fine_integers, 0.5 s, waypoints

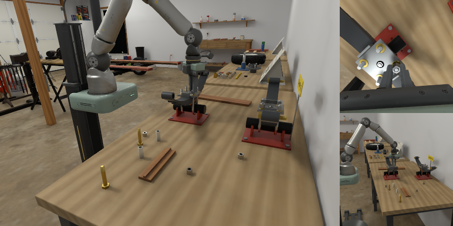R 526 59 959, 0 0 -100, 80 -60 0, 16. Base. Camera 829 -833 1216, -40 84 -37, 91 42 -3
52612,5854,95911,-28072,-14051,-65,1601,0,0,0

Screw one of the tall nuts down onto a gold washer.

52546,5778,95843,-29626,-10368,-58,2801,0,13,-1
